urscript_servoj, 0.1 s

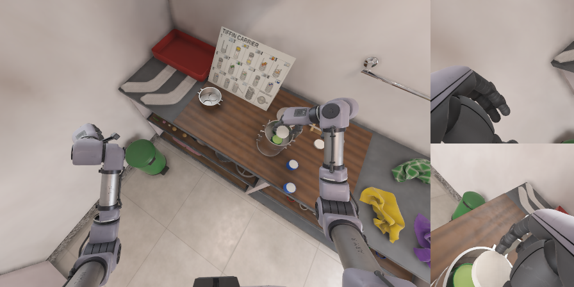R joints 22 25 99 61 -99 -53, 516 -304 221, 2 1 -100, 36 93 2, 33, tips 15 13 124, 23 78 126, 5 44 64, -12 42 57, -27 39 52. L joints 3 21 110 -16 -76 47, 499 460 235, 19 17 -97, -71 -65 -25, 32, tips 15 -23 124, 23 -71 125, 5 -71 125, -13 -71 121, -33 -71 109. Torso joints 569. Base. Camera 216 -2 856, 36 -1 -93, -3 -100 0
servoj([0.3909, 0.4280, 1.7199, 1.0564, -1.7358, -0.9271]) # right
rq_move(167) # right
set_thumb([0.015, 0.013, 0.124]) # right
set_index([0.023, 0.078, 0.126]) # right
set_middle([0.005, 0.044, 0.064]) # right
set_ring([-0.012, 0.042, 0.057]) # right
set_little([-0.027, 0.039, 0.052]) # right
servoj([0.0590, 0.3666, 1.9158, -0.2724, -1.3294, 0.8234]) # left
rq_move(169) # left
set_thumb([0.015, -0.023, 0.124]) # left
set_index([0.023, -0.071, 0.125]) # left
set_middle([0.005, -0.071, 0.125]) # left
set_ring([-0.013, -0.071, 0.121]) # left
set_little([-0.033, -0.071, 0.109]) # left
set_torso([0.569])
set_base([0.000, 0.000, 0.0000])

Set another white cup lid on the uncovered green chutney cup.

servoj([0.3384, 0.4133, 1.7228, 1.0412, -1.6982, -0.9499]) # right
rq_move(207) # right
set_thumb([0.016, 0.020, 0.124]) # right
set_index([0.023, 0.071, 0.125]) # right
set_middle([0.005, 0.045, 0.064]) # right
servoj([0.0606, 0.3645, 1.9143, -0.2752, -1.3283, 0.8225]) # left
rq_move(170) # left
set_middle([0.005, -0.070, 0.125]) # left
set_little([-0.033, -0.072, 0.109]) # left
set_base([0.000, 0.000, -0.0001])
